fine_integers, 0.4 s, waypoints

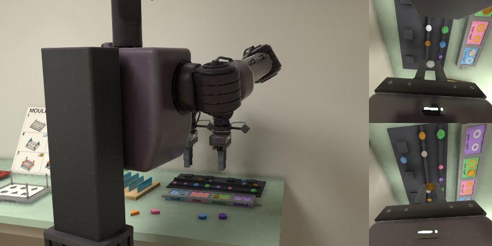R 564 -30 86, 0 -1 -100, -98 -18 0, 22. L 541 99 86, 0 -1 -100, -99 -17 0, 22. Base. Camera -701 -565 497, 86 47 -18, 48 -88 -1
56441,-2987,8615,24113,-20091,67,2210,54074,9903,8607,23996,-20188,43,2225,0,0,0

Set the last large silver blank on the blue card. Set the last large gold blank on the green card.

45730,-8501,12054,24471,-19638,94,1821,42164,8244,12066,24415,-19742,-67,1836,-9,-5,-1
